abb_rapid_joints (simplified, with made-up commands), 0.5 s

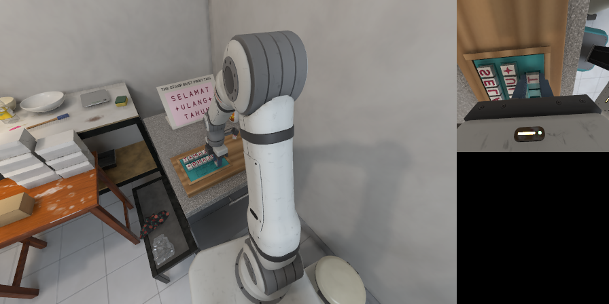R joints -4 18 122 0 41 80, 486 28 63, 0 0 -100, -97 -25 0, 25. Torso joints 474. Base. Head -17 46. Camera 0 126 637, 66 -20 -72, -29 -96 0
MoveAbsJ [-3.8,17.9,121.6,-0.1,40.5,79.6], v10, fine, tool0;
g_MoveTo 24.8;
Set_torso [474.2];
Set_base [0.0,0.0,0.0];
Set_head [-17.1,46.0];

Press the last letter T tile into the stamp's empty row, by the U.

MoveAbsJ [-3.8,17.9,121.9,-0.2,40.0,79.7], v10, fine, tool0;
g_MoveTo 39.8;
